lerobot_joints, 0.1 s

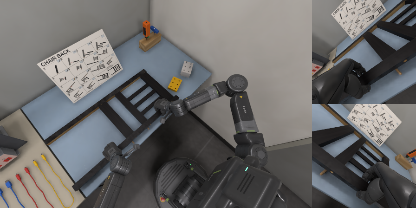R joints 110 44 -110 114 56 -65 80, 528 -153 47, -1 0 -100, 100 2 -1, 26, tips 15 18 125, 20 59 125, 4 58 126, -13 58 121, -28 56 109. L joints 99 52 -97 115 53 -69 70, 527 193 47, 0 -1 -100, -100 2 0, 26, tips 16 -25 124, 21 -66 125, 4 -66 125, -13 -67 122, -27 -66 109. Torso joints 199. Base. Camera 328 161 930, 26 -35 -90, -71 -70 7
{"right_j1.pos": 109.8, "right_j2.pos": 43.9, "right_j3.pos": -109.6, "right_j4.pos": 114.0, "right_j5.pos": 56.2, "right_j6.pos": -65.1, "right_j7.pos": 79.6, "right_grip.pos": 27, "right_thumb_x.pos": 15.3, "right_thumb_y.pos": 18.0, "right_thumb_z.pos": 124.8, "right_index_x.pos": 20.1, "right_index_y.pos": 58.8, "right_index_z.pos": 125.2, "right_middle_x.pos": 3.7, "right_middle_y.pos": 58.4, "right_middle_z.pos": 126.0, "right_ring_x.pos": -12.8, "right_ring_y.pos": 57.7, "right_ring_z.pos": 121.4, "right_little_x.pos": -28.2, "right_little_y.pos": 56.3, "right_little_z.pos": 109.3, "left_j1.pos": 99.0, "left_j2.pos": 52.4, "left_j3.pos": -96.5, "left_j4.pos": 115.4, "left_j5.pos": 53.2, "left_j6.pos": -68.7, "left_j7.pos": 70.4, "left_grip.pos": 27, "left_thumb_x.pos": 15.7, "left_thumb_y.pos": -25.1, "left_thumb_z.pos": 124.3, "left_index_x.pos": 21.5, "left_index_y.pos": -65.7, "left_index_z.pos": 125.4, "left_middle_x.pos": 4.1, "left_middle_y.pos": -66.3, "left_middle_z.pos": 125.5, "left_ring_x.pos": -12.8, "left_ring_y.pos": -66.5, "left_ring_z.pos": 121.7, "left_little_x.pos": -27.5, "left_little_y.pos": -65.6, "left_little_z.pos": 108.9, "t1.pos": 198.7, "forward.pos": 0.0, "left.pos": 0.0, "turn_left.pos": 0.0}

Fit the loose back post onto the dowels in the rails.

{"right_j1.pos": 109.9, "right_j2.pos": 45.9, "right_j3.pos": -109.3, "right_j4.pos": 119.7, "right_j5.pos": 54.8, "right_j6.pos": -68.0, "right_j7.pos": 82.6, "right_grip.pos": 11, "right_thumb_x.pos": 17.3, "right_thumb_y.pos": 57.1, "right_thumb_z.pos": 111.8, "right_index_x.pos": 19.9, "right_index_y.pos": 43.3, "right_index_z.pos": 119.1, "right_middle_x.pos": 4.8, "right_middle_y.pos": 45.5, "right_middle_z.pos": 119.9, "right_ring_x.pos": -11.4, "right_ring_y.pos": 51.1, "right_ring_z.pos": 119.1, "right_little_x.pos": -28.0, "right_little_y.pos": 53.8, "right_little_z.pos": 108.6, "left_j1.pos": 98.7, "left_j2.pos": 54.4, "left_j3.pos": -96.1, "left_j4.pos": 121.1, "left_j5.pos": 52.3, "left_j6.pos": -71.6, "left_j7.pos": 73.4, "left_grip.pos": 12, "left_thumb_x.pos": 19.3, "left_thumb_y.pos": -61.0, "left_thumb_z.pos": 109.3, "left_index_x.pos": 20.5, "left_index_y.pos": -46.9, "left_index_z.pos": 119.1, "left_middle_x.pos": 3.9, "left_middle_y.pos": -55.7, "left_middle_z.pos": 122.1, "left_ring_x.pos": -12.3, "left_ring_y.pos": -61.5, "left_ring_z.pos": 119.9, "left_little_x.pos": -27.5, "left_little_y.pos": -63.2, "left_little_z.pos": 108.5, "t1.pos": 198.6, "forward.pos": 0.2, "left.pos": 0.0, "turn_left.pos": 0.0}
